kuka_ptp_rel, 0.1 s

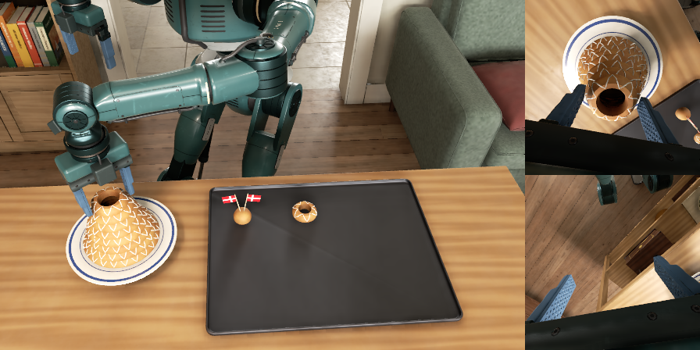R joints 98 46 -74 129 -72 103 -95, 317 -152 240, 0 0 -100, 0 100 0, 110. L joints 98 21 -97 64 -81 89 -68, 580 135 169, 1 0 -100, -94 34 -1, 73. Torso joints 361. Base. Camera 904 663 802, -59 -36 -72, -52 86 0

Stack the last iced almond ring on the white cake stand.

L: PTP_REL {A1 0.61, A2 -0.07, A3 0.27, A4 -0.18, A5 0.29, A6 0.71, A7 -0.07}
L: GRIP(80.2)
